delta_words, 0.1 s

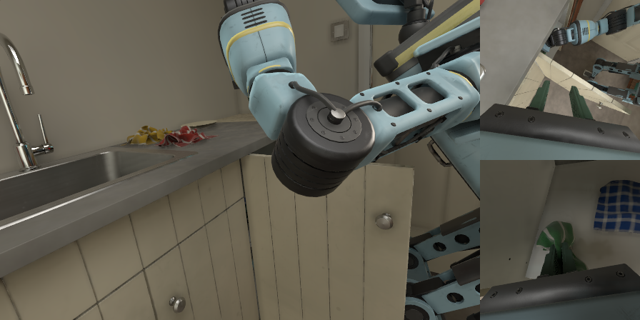R -31 450 907, -70 68 22, 30 0 96, 10. L 57 49 608, 15 88 45, 95 0 -31, 40. Base. Camera 1064, -3 26 96, 99 12 0

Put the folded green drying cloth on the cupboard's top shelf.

R right 0 close 4 B503500500
